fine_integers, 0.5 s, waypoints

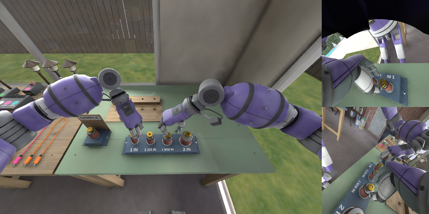R 377 -44 125, 1 0 -100, -6 100 0, 31, tips 15 24 124, 24 69 125, 6 70 125, -10 40 66. L 378 117 121, 0 -1 -100, 76 65 0, 31, tips 15 -24 125, 24 -69 126, 6 -70 125, -10 -40 66. Base. Head 0 48. Camera 151 0 528, 67 0 -74, 0 -100 0
37744,-4370,12531,-961,31336,53,3089,1458,2393,12402,2379,6949,12545,608,7014,12518,-995,3999,6578,37770,11665,12121,13166,28480,-65,3111,1531,-2368,12454,2362,-6942,12550,597,-7016,12511,-1021,-4039,6587,0,0,0,-9,8371

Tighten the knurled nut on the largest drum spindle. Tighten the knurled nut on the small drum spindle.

37846,-8627,13446,7893,30391,145,3037,1470,2369,12404,2375,6876,12548,605,7021,12514,-975,4007,6549,37767,7662,13408,18555,25340,-32,3117,1585,-2393,12372,2366,-6949,12549,594,-7001,12587,-1019,-4026,6546,-18,20,-1,-6,8369
